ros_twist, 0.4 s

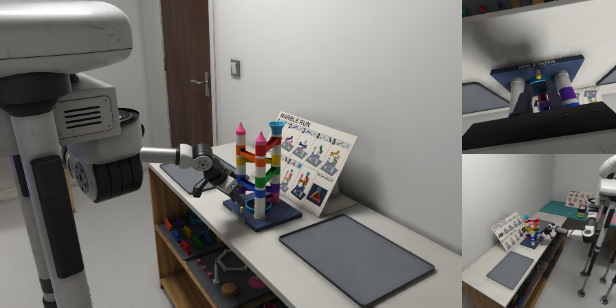R 709 228 74, 57 0 -82, 1 100 0, 28. Base. Camera 47 -677 662, 54 76 -35, 81 -58 -2

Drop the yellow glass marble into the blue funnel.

twist: {linear: {x: 0.023, y: 0.002, z: -0.034}, angular: {x: 0.00, y: 0.00, z: 0.00}}
gripper: {position: 0.027}
cmd_vel: {linear: {x: 0.000, y: 0.000}, angular: {z: 0.000}}
